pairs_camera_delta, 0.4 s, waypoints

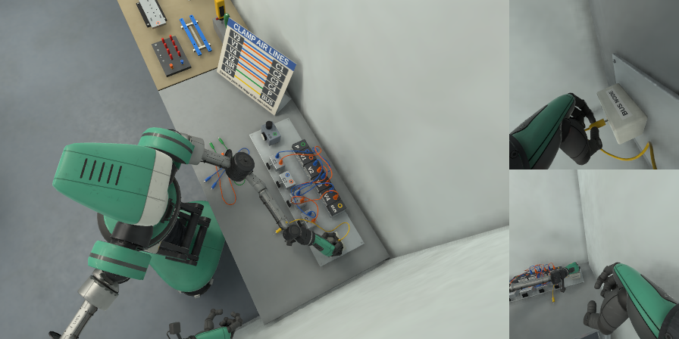R -82 438 1013, 24 -36 90, 97 8 -23, 13, tips 17 27 107, 17 67 108, 6 43 74, -10 41 66, -22 39 60. L 349 289 1328, 85 -26 46, -43 -84 34, 1, tips 17 -35 107, 18 -57 109, 6 -45 62, -10 -43 56, -22 -42 51. Base. Camera 1425, 0 -37 -93

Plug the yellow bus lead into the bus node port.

R: position x=+1 y=+0 z=+1 rotation rx=-0.3 ry=+0.2 rz=-0.2 grip=+1 thumb thumb_x=+0 thumb_y=+0 thumb_z=+0 index index_x=+0 index_y=+0 index_z=+0 middle middle_x=+0 middle_y=+0 middle_z=-1 ring ring_x=+0 ring_y=+0 ring_z=+0 little little_x=+0 little_y=+0 little_z=+0 | L: position x=+0 y=+3 z=+11 rotation rx=+0.0 ry=-0.1 rz=+0.0 grip=-1 thumb thumb_x=+1 thumb_y=-10 thumb_z=-6 index index_x=+2 index_y=+11 index_z=-6 middle middle_x=+0 middle_y=+0 middle_z=+0 ring ring_x=+0 ring_y=+0 ring_z=+0 little little_x=+0 little_y=+0 little_z=+0 | base forward=+0 left=+0 turn_left=+0.0
